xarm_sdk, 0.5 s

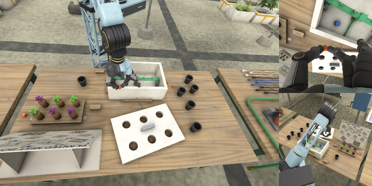R 553 -463 176, 2 4 -100, 46 89 4, 8, tips 0 -17 175, 30 102 173, 0 15 177, -30 100 174. Camera 859 -771 716, -30 51 -81, 77 63 12
arm.set_servo_cartesian([552.8, -462.6, 176.1, 177.6, 0.2, 152.3])
arm.set_gripper_position(47)
arm.move_thumb(0.0, -16.9, 174.7)
arm.move_index(30.3, 102.5, 173.1)
arm.move_middle(0.0, 14.9, 177.3)
arm.move_ring(-30.3, 100.3, 173.7)

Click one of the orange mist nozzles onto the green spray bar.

arm.set_servo_cartesian([509.6, -339.1, 170.0, 177.3, -0.5, 136.2])
arm.set_gripper_position(0)
arm.move_thumb(0.0, 12.5, 158.9)
arm.move_index(30.3, 96.1, 175.6)
arm.move_middle(0.0, -30.7, 147.9)
arm.move_ring(-30.3, 95.3, 175.9)
